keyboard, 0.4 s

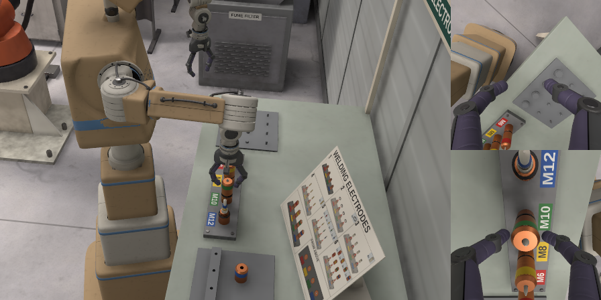R 47 1142 1133, 0 100 0, -99 0 14, 43, tips 0 -30 146, 0 30 146. L -61 1024 1623, 0 100 0, 79 0 61, 49, tips 0 33 146, 0 -33 147. Base. Camera 1245, 2 66 75, 100 -4 0

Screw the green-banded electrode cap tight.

R> q48 x1
